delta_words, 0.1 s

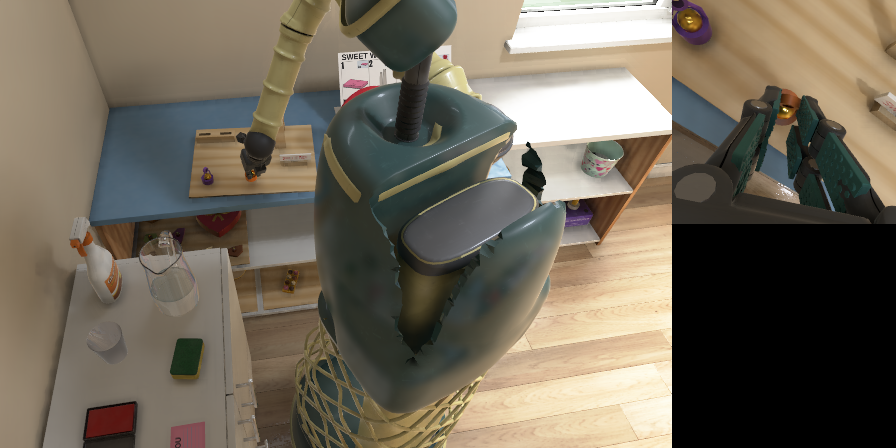R -238 1132 1199, -22 86 46, 89 0 45, 18. Base. Camera 1230, 2 76 65, 100 -3 0

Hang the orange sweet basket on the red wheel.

R right 39 up 19 away 4 close 18 B500500500
